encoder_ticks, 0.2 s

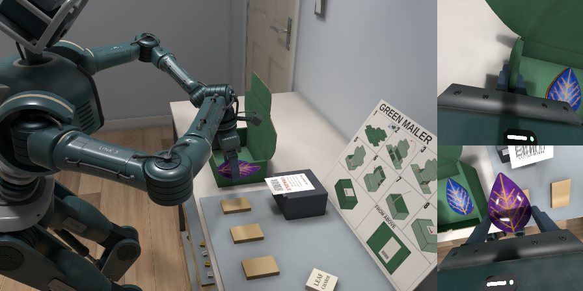R joints 84 38 -79 102 78 -94 63, 491 -146 902, 17 0 -99, 0 -100 0, 87. L joints 93 36 -112 98 55 -57 77, 575 158 807, 54 -1 -84, -1 -100 0, 9. Torso joints 309. Base. Camera 267 -1030 1479, 18 85 -49, 98 -21 0
3007,2477,1154,3209,2941,973,2763,87,3103,2458,771,3161,2678,1400,2923,9,309,0,0,2048

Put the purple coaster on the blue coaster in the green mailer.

3017,2376,1144,3148,2932,970,2802,81,3097,2459,769,3163,2660,1406,2934,0,312,0,0,2048
